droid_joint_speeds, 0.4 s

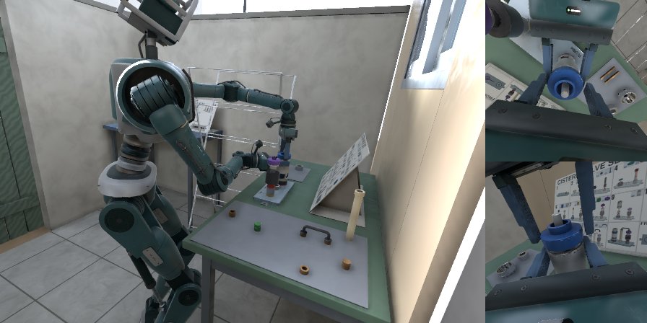R joints 31 -7 -64 70 116 66 -91, 571 67 118, 100 -8 -3, -8 -100 0, 56. L joints 90 14 -98 63 95 -82 -143, 566 69 154, 0 -2 -100, 20 98 -2, 69. Torso joints 407. Base. Camera 101 -912 458, 26 91 -31, 97 -25 7

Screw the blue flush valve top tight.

[0.02, 0.01, -0.02, 0.02, 0.03, 0.02, -0.01, 0.58, 0.03, 0.01, -0.04, 0.02, 0.03, 0.02, 2.09, 0.38, -0.005, 0.000, 0.000, 0.000]
